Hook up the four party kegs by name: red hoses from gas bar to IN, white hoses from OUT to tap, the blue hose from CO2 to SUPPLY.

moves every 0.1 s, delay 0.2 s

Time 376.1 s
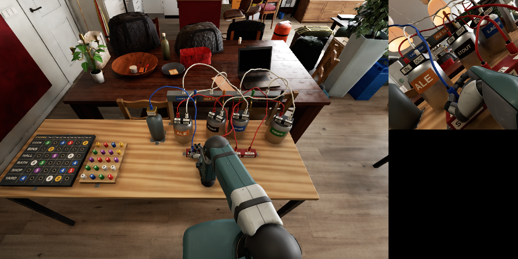C549 R494724404422514561560494579001t518536605i518559607m507545563e520633340

Rt503521488
R501501499t501510495i502488494
R500499500t500499500i500499500
R500497500496500497500t500498500i500502500
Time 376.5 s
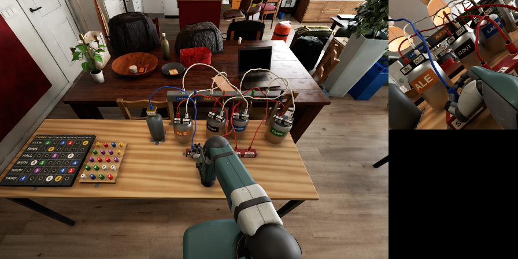C549 R494724404422515561560494579002t518535606i518559608m507545563e520633340

R500494499493500494500t501496501i500504500
R501488500491500493500t501497500
R501485500491499493500
R500487500491499493500i500501500m500499502
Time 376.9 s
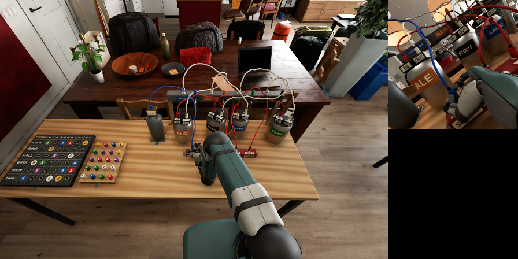C549 R495721403423527558560497580008t519531606i518563608m507545563e520625342

R500491500492499493500t499499500m500499506
R500495500
R500498500498500498500t499499500m500500506
Rm500500506
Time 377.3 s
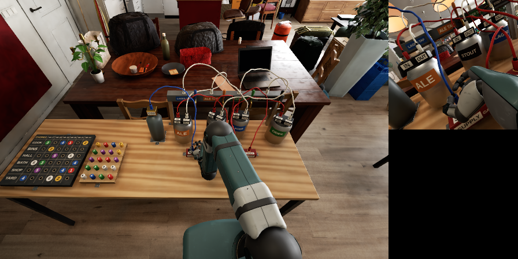C549 R495718403425537555559499581008t518530606i518564608m507544568e520614342

R500500500500500500500
hold
Rt500502500i500498500m500500501
R499501501t500505500i500495500
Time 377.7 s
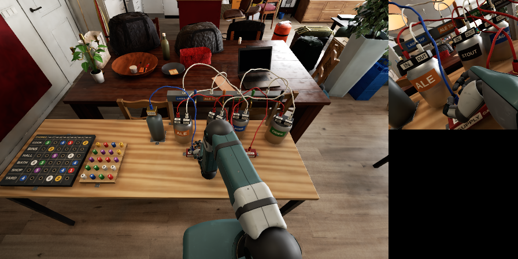C549 R495718403425538554559500581009t518530606i518564608m507544573e520613342

R497502502
R497502502i500495500
R499501501500500500500t500502500i501495500
Ri501495500
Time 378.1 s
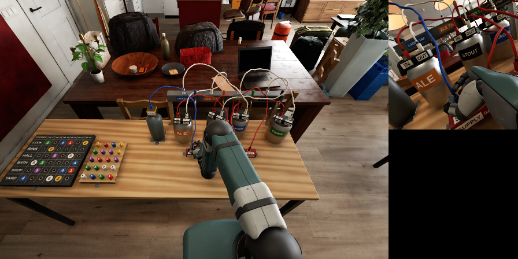C549 R494719404425538554558500581002t518534606i518559608m507544574e520614342

Rt500497500i501495500
Rt501504497i501494496
Rt501513493i502488492m500500497
Rt501513494
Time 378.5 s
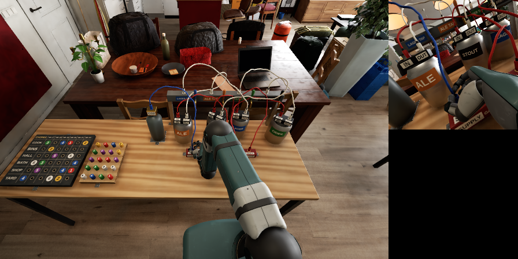C549 R494719404425538554558500581000t518534606i519554608m507544574e520614342

R500500500m500500497
R500501500t501512494i501489493m500500497
R500503500i501488493m500500497
R501506499t501513494m500500497
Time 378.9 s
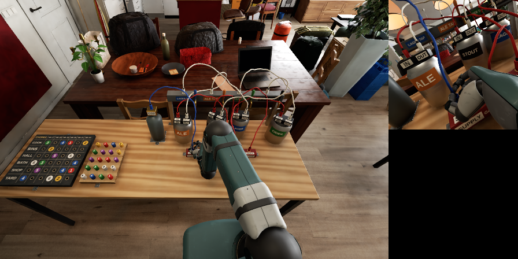C549 R494719404425537554558500581000t518537605i520554607m507544569e520614342

R501509498t501514492i501486491m500500497
R501514497t502517490i502484489m500500497
R501518497t502519489i503482488m500500497
R501518497t502521488i503480487m500500497
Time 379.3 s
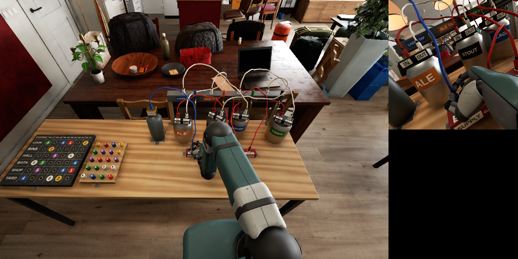C549 R494720404425537555558499581000t519537604i520553606m507544566e520616343

R502515496t502523486i504479485m500501498
R502511496
R502506497m500501499
R501504498
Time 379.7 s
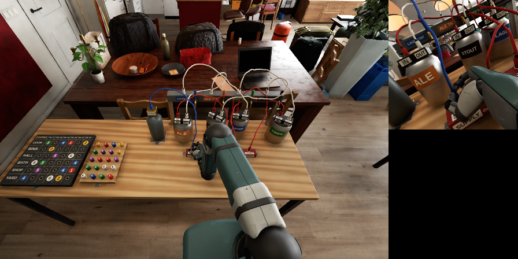C549 R494721405425537555558499581000t519537604i520553606m507544563e520617343

hold
hold
R500501499
R501498499t502518490i503484489m500500501
R504496495t499501500i499502499m500499506
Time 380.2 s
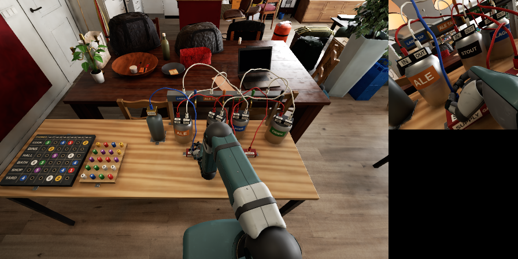C549 R494721404425538554559499581000t519537604i520553606m507545563e520616342

R509494490501501499500t497483504i497521503m500500508
R516485482501501497500t497479504i496526502
R522476475502501494500t498480503i497524502m500500505
R521467474503500490500t500489500i499510500m500499504
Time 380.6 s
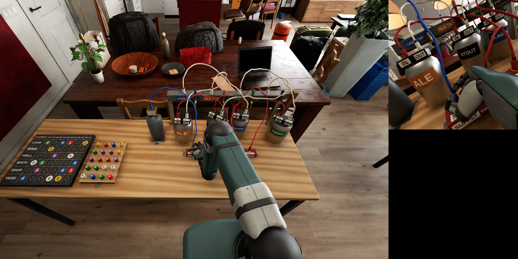C549 R497719401426539555559499581010t517530608i517564609m507544569e522612342

R519460474504499487500
R518457474505498486500
R517456474505498486500
R516457474505498486500t499500500
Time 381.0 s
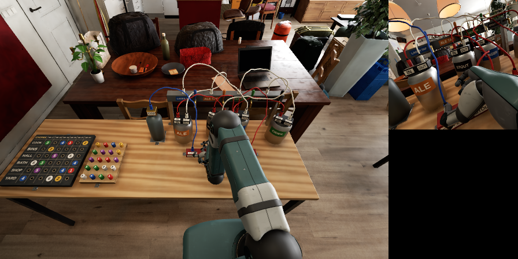C549 R506704390432547557558486580032t516514609i516580609m507544574e526596341

R516457474504499486500
R516459475504499487500
R515463478503499488500
R511473483502499490500
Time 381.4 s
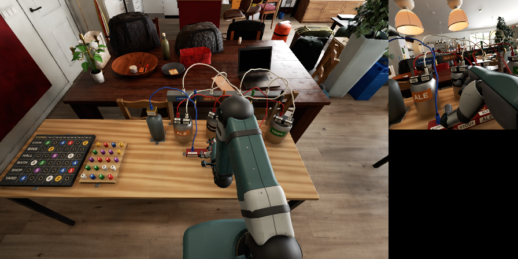C549 R514685379443557559551468580032t515514609i516580609m507544574e530579335

R506482490502499494500
R502492495
hold
R500500500500500500500
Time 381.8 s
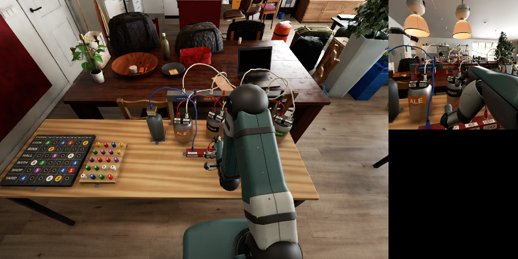C549 R518677374448561560547461579032t515514609i516580609m507544574e533570331

hold
hold
hold
hold
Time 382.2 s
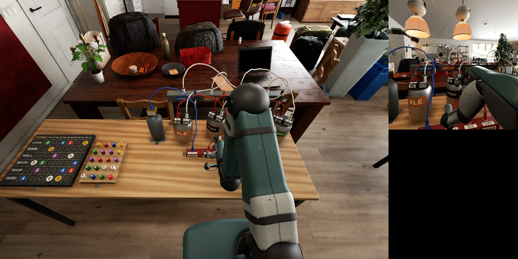C549 R518676374448561560547461579032t515514609i516580609m507544574e533570331

hold
hold
hold
hold
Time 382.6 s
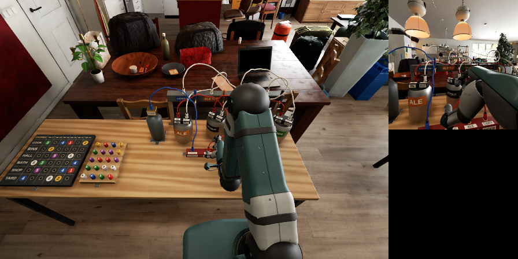C549 R518677374448561560547461579032t515514609i516580609m507544574e533570331

done
